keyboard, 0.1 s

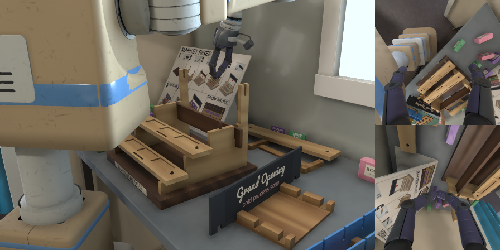R 82 212 1066, -24 95 20, -65 0 -76, 0, tips 0 -9 145, 0 5 146. L -327 133 915, 0 100 0, 20 0 98, 126, tips 0 75 146, 0 -74 147. Base. Camera 436, -1 33 94, 100 4 0

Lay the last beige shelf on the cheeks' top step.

R> d4 f2 s2 thumb 0 -7 2 index 0 7 1
